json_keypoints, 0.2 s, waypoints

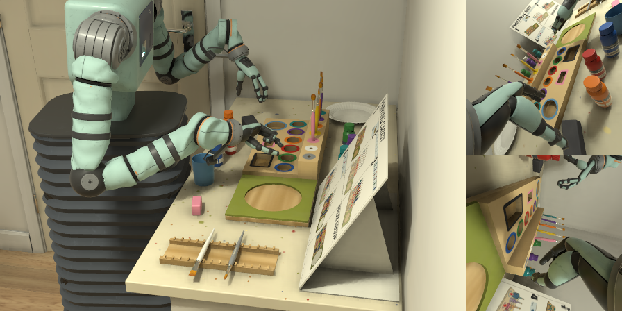R 430 -158 109, 84 -13 -53, 30 92 24, 10, tips 13 23 105, 13 56 105, 6 36 62. L 351 187 120, 0 0 -100, -77 63 0, 80, tips 12 7 104, 18 -85 105, 3 -85 105. Base. Camera 425 -1572 780, -7 90 -44, 100 6 -3
{"right": {"points": [329.6, -142.3, 172.1, 425.7, -172.1, 105.0, 434.7, -144.3, 112.4], "thumb": [12.6, 23.3, 104.5], "index": [12.6, 55.6, 105.4], "middle": [5.6, 36.5, 61.8]}, "left": {"points": [351.0, 186.8, 240.0, 312.3, 218.2, 120.0, 389.4, 155.0, 119.9], "thumb": [12.4, 7.0, 104.3], "index": [17.5, -85.4, 105.5], "middle": [3.1, -85.2, 105.4]}, "base": [0.0, 0.0, 0.000]}

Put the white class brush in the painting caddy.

{"right": {"points": [322.9, -168.9, 177.9, 410.0, -201.5, 100.5, 422.5, -175.5, 109.6], "thumb": [12.4, 23.4, 104.6], "index": [12.5, 55.5, 105.4], "middle": [5.6, 36.7, 61.9]}, "left": {"points": [350.9, 186.6, 240.0, 312.4, 218.0, 120.0, 389.1, 155.1, 120.0], "thumb": [12.5, 6.9, 104.4], "index": [17.5, -85.3, 105.6], "middle": [3.1, -85.4, 105.4]}, "base": [0.1, 0.1, 0.000]}
